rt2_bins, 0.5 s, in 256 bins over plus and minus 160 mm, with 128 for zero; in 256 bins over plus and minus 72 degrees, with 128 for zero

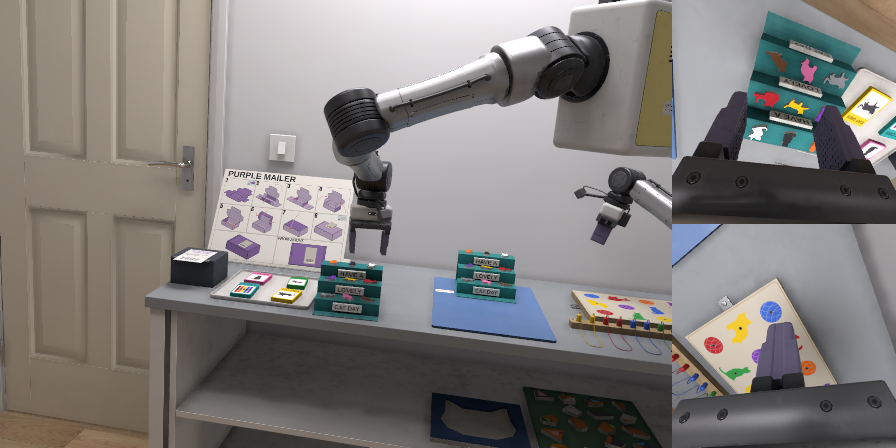R 307 -327 936, 23 15 -96, 53 -85 -1, 0. L 391 376 922, -2 2 -100, 42 91 1, 64. Base. Camera -807 1118 1250, 86 -47 -19, -46 -88 7

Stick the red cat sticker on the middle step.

0 128 128 128 128 128 128 253 98 168 160 127 126 114 1 128 128 128
